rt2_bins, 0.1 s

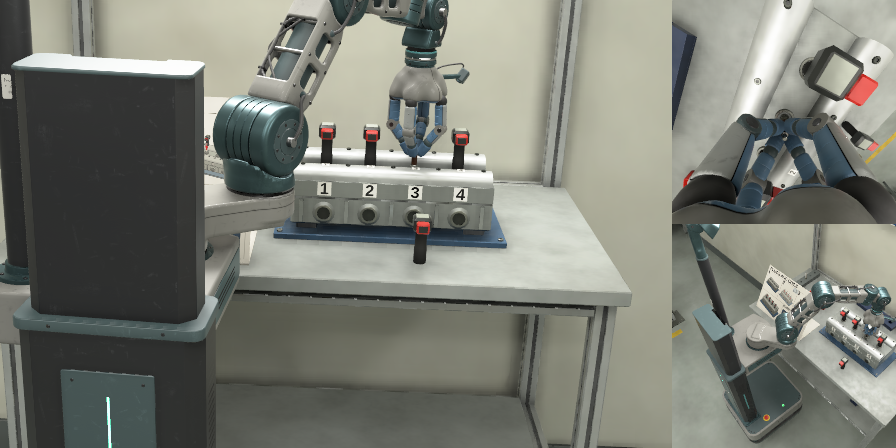R 541 -374 162, 0 0 -100, -96 26 0, 3, tips 0 -11 157, 12 0 157, 0 11 157, -10 0 157. Base. Camera -1333 -370 660, 94 7 -33, 9 -100 4

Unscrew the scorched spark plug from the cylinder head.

0 128 128 129 128 128 134 255 128 129 127 127 128 127 128 127 126 130 128 126 128 128 128
